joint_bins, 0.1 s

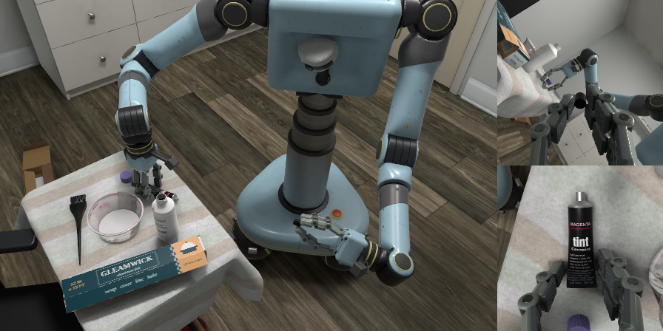R joints 7 56 115 60 -97 129, 400 -422 667, 5 7 -100, 95 -30 3, 44. L joints 39 -5 55 101 -99 144, 528 -24 757, -17 -94 28, -48 33 81, 13. Torso joints 243. Camera 1141 -66 1553, -70 -9 -71, -14 99 1

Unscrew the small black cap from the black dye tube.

128 128 128 128 128 128 122 128 128 128 128 128 128 19 128
